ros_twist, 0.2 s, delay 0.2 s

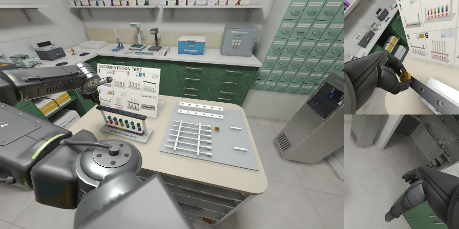R 415 -339 1117, 0 0 -100, 88 -48 0, 81, tips 13 -10 103, 18 89 104, 3 90 105, -11 90 102, -24 88 86. L 105 711 1036, 0 3 -100, 17 -98 -3, 19, tips 12 -25 103, 20 -57 105, 5 -55 105, -9 -36 47, -18 -35 43. Base. Head 54 41. Camera 101 69 1401, 45 61 -65, 80 -59 0

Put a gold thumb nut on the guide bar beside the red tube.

right_twist: {linear: {x: 0.000, y: 0.000, z: 0.000}, angular: {x: 0.00, y: 0.00, z: 0.00}}
right_gripper: {position: 0.081}
right_thumb: {thumb_x: 0.000, thumb_y: 0.000, thumb_z: 0.000}
right_index: {index_x: 0.000, index_y: 0.000, index_z: 0.000}
right_middle: {middle_x: 0.000, middle_y: 0.000, middle_z: 0.000}
right_ring: {ring_x: 0.000, ring_y: 0.000, ring_z: 0.000}
right_little: {little_x: 0.000, little_y: 0.000, little_z: 0.000}
left_twist: {linear: {x: 0.002, y: -0.002, z: -0.020}, angular: {x: 0.00, y: 0.00, z: 0.00}}
left_gripper: {position: 0.004}
left_thumb: {thumb_x: 0.000, thumb_y: 0.000, thumb_z: 0.000}
left_index: {index_x: 0.000, index_y: 0.000, index_z: 0.000}
left_middle: {middle_x: 0.000, middle_y: 0.000, middle_z: 0.000}
left_ring: {ring_x: 0.000, ring_y: 0.000, ring_z: 0.000}
left_little: {little_x: 0.000, little_y: 0.000, little_z: 0.000}
cmd_vel: {linear: {x: 0.000, y: 0.000}, angular: {z: 0.00}}
head: {pan: 0.00, tilt: 0.00}
